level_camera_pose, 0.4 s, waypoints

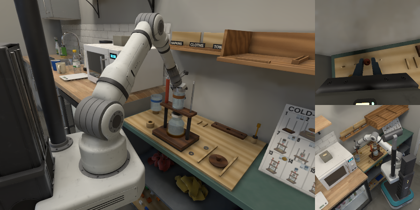R 184 397 1067, 40 87 31, 62 0 -79, 23. Base. Camera 520, 1 40 92, 100 -4 0
R546599517540587531562500421023 B500500500

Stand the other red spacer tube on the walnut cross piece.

R546598517540586531561500421000
